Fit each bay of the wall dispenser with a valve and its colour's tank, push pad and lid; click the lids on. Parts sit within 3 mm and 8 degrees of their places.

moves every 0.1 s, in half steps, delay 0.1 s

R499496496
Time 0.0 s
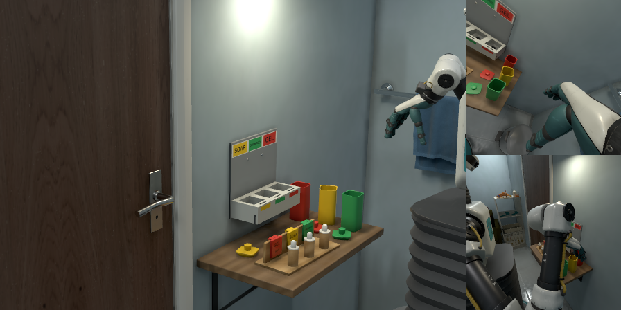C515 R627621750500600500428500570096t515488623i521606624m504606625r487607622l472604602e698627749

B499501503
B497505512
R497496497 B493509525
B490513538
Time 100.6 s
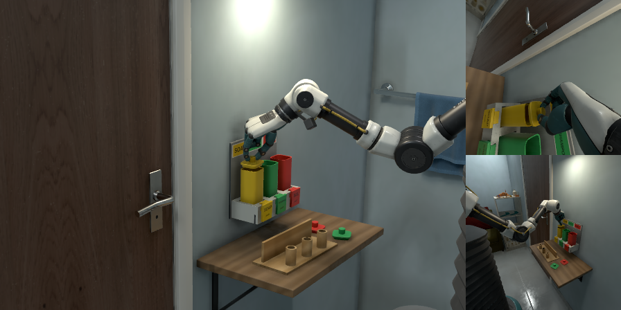C515 R516625707480592533406492466002t513538622i516564625m506545563r490543556l478541551e617610676

R504508499494504508500
R504514499
R503512497
R503516497
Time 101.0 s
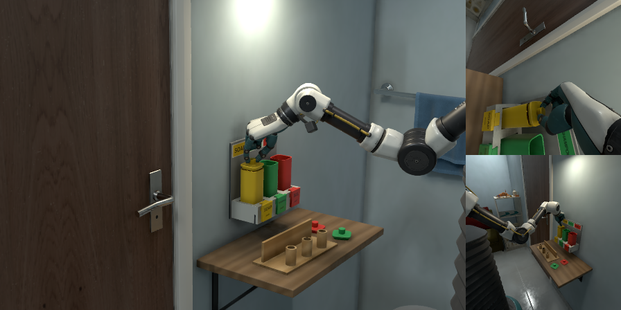C515 R516627707477592531406487468002t513538622i516564625m506545563r490543556l478541551e619611677

R501518496
R503524497
R503532497499500499500
R501532499
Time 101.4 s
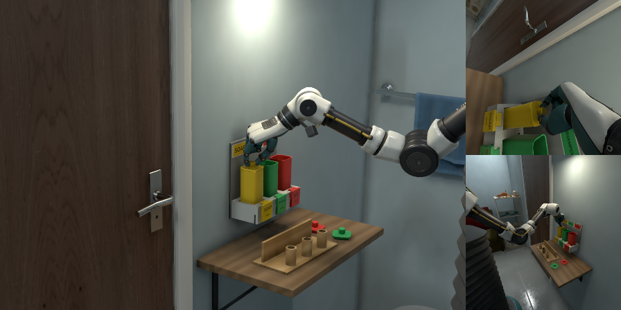C515 R516629707476592531406486468001t511539622i515565625m506545563r490543556l478541551e620612676

hold
R500516500
R500502500
R499492499
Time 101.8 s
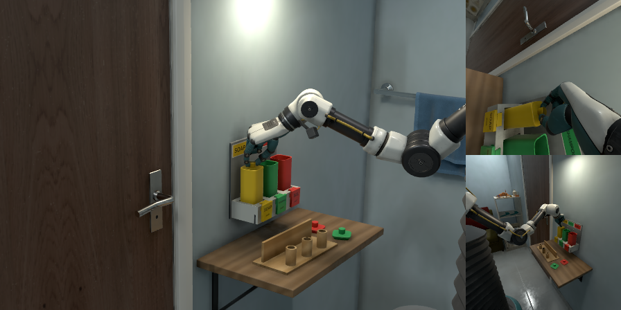C515 R516629707475592531406486468001t511539622i515565625m506545563r490543556l478541551e620612677

R500486497
R503486497
R504486496
hold
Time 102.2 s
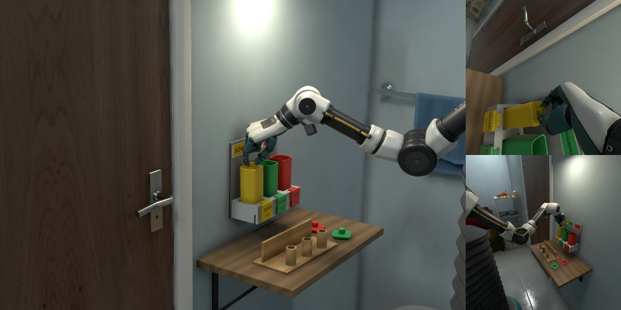C515 R516628707477593530406487468002t512539622i516565625m506545563r490543556l478541551e619612677

hold
hold
R501502499t504520492i504474491
R501508499t499500500i500499500
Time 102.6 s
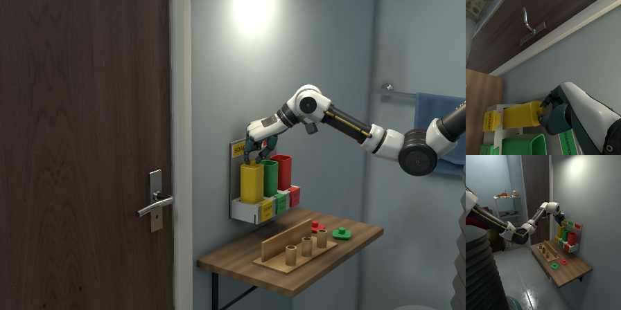C515 R516627707477592530406487468002t512538622i516565625m506545563r490543556l478541551e619612677

R503506497t500498500i499503500
R503496497t500498499i498505500
R503482497t502489500i499508499m500499503r500499502l500500502
R504468499500494500500t503487501i499507499m500499507r501497503l500499504
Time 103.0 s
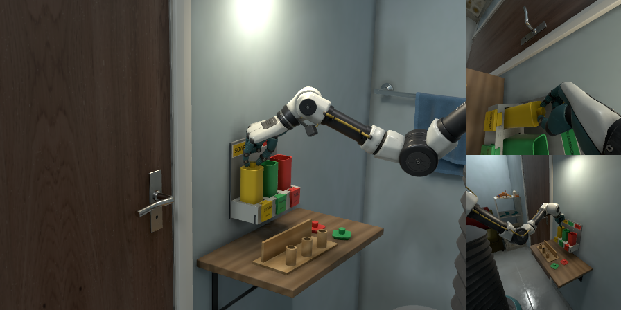C515 R516628707477593530406487468007t512535622i516569626m506545563r490543556l478541551e619612677

R514464503501484499500t502490502i499502500m500498507r500498506l500499503
R530472508501476496500i499498500m500500506r500499504l501497504
R553490518501470496500m500500505l501498503
R572506525501464496500t501500500r500500502l501499504
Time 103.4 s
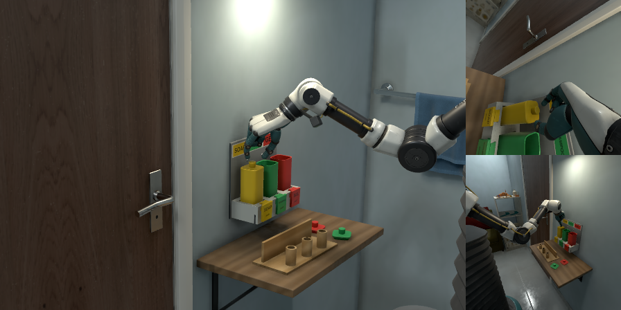C515 R520623708475593528411489457020t514523624i515572625m506543571r490540562l478539556e624610685

R583530531501462496500r500500502l501500502
R584552535501464496500r500500502
R577572537501466496500r500500502l500501501
R571580537503468497500r500500502
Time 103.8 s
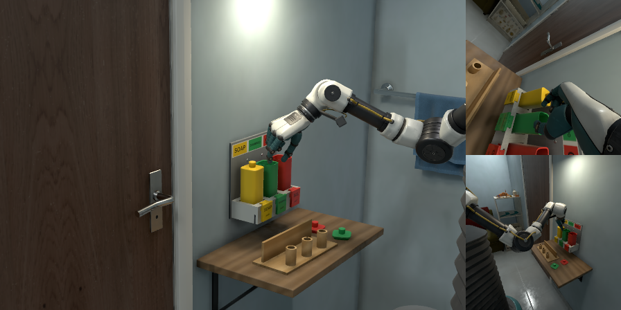C515 R534629715471593523423492437020t515523624i515572625m506543574r490540564l479539559e638608698

R567584535503470497500
R566586537503470497500
R564586538503470497500
R564586538503470497500
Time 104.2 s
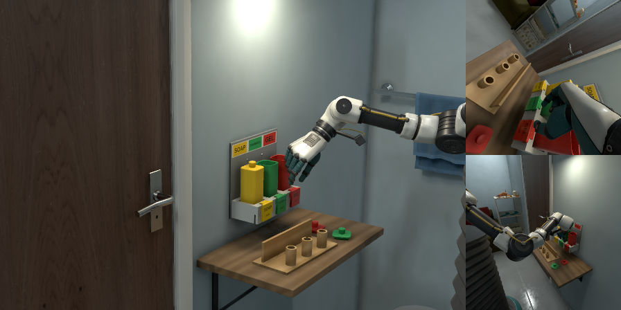C515 R550650724468593518441495419020t515523624i515571625m506543574r490540566l478539560e652604708

R560588536504470496500
R552590531506468497500
R531578518504474499500
R515562505501480499500
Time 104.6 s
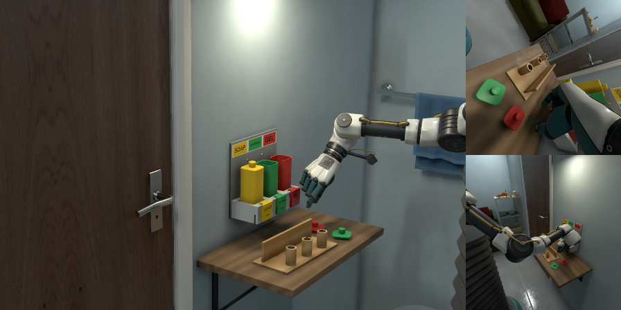C515 R561669731466593513460499409020t515523624i515571625m506543574r490540566l478539560e648605706

R504532499501490499500
hold
hold
hold
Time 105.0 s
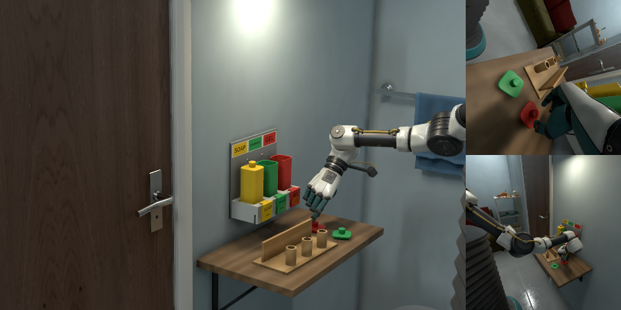C515 R562675731466593512465499406020t515523624i515571625m506543574r490540566l478539560e644606704

hold
hold
hold
hold
R503506497503500500500t500504500i500496500
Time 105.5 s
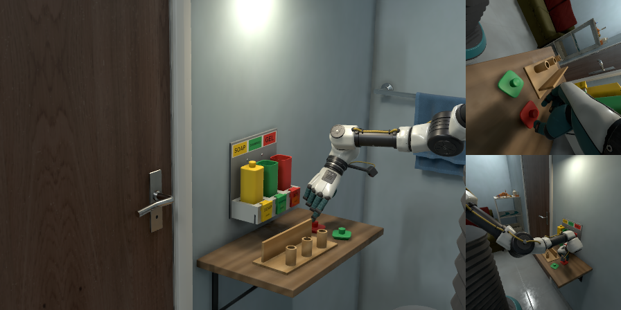C515 R562675732466593512465499406020t515523624i515571625m506543574r490540566l478539560e644606704

R503516497503502500500
R501520496t500504500i500496500
R500516497t500503500i500496500
Rt500503500i500496500
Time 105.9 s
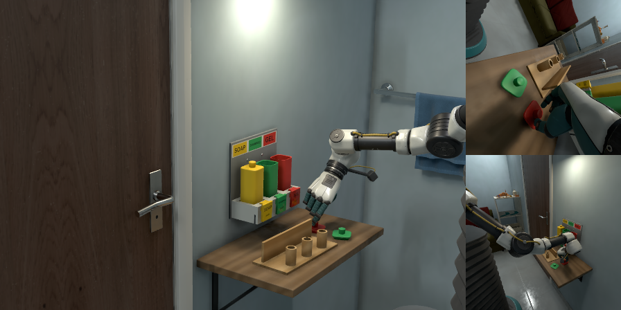C515 R562679731466593513465500406014t515527624i515568625m507543574r490540566l478539560e643607702

Rt500503500i500496500
Rt499503500i500496500
Rt500503500i501496500
Rt500503500i501496500
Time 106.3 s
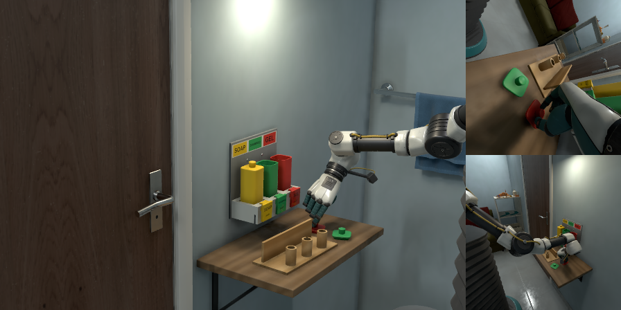C515 R562680731466593513465500407008t515530624i515563625m507543574r490540566l478539560e642607702

R501492499t501507498i501493498
R501470499t503524491i504476490m500500498r500501498l501500498
R500442497t505539480i507463479m500500497r500500497
R499414496500502500500t506542477i508460475m500500497r500500497l501500497
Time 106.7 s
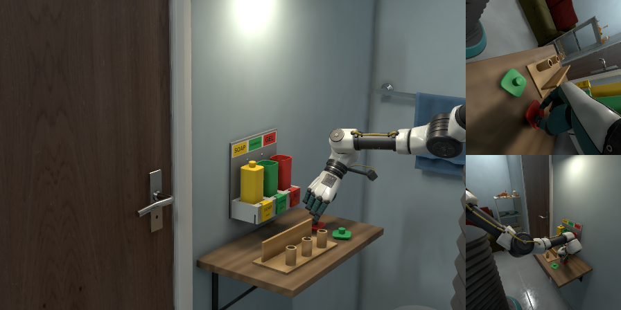C515 R562677732466593513465500406004t515533624i517561625m507543573r490540565l479540559e644607703

R494396494i507459474m500500497r500500497
R490390493500502500500m500500497r500500497l500500498
R486390491499502501500m500500497r500500497l500500498
R482392493m500500497r500500497l500500498
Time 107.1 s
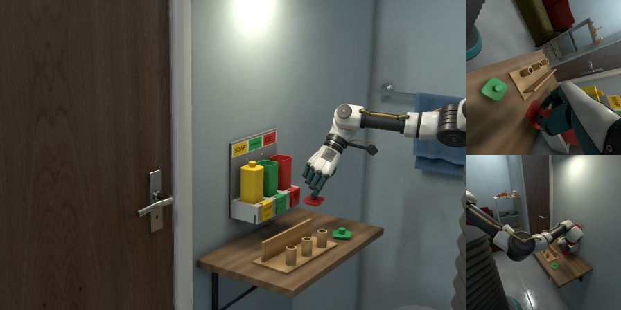C515 R560653731466593514463500407003t514534623i516561625m507544568r490540560l479540555e653599711

R477392494497502500500
R470392498m500500497r500501497l500501498
R465398501499504501500
R456416509
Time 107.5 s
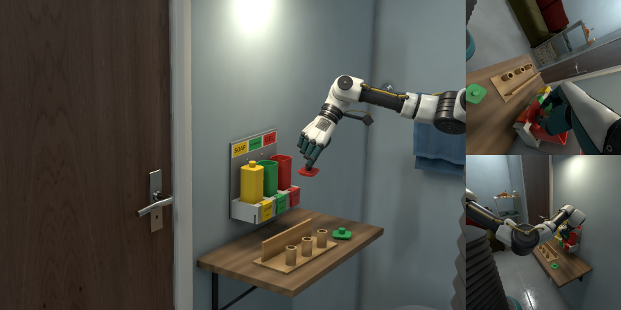C515 R554631731466593513461499408003t514534623i516561625m507544565r490541557l478540553e649593715

R449434516500504500500m500501498r500501499l500501498
R436458526500504500500
R430480528499504501500
R444502520r499502499
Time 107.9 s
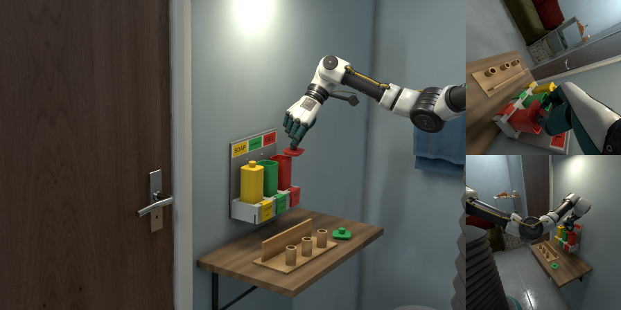C515 R541622736466593513459498409004t514534623i516561625m507545563r490542556l478541551e628590708

R467514512500502500500
R489512505
hold
hold
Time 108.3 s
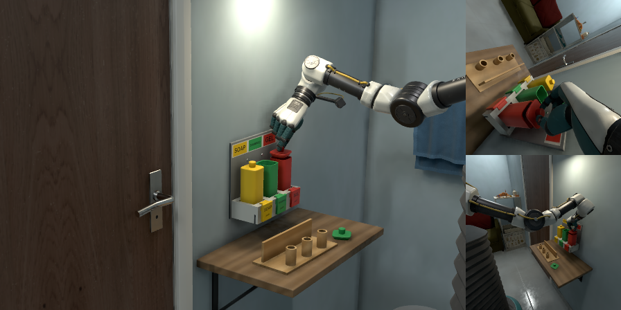C515 R536625738466593513458497409004t514534623i516561625m507545563r490543556l478542551e621586705

hold
hold
R501496496
hold
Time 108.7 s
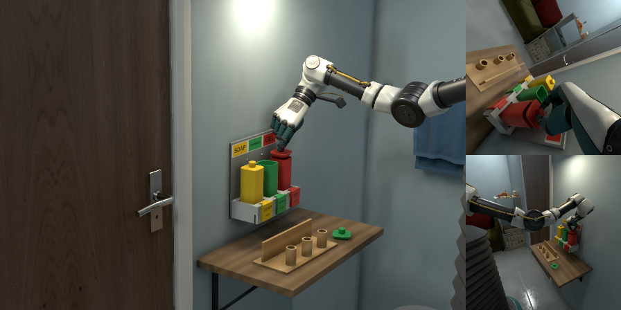C515 R536625738466593513458498409004t514534623i516561625m507545563r490543556l478542551e621587705

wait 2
Rt508540478i509458474
hold
R504496496
hold
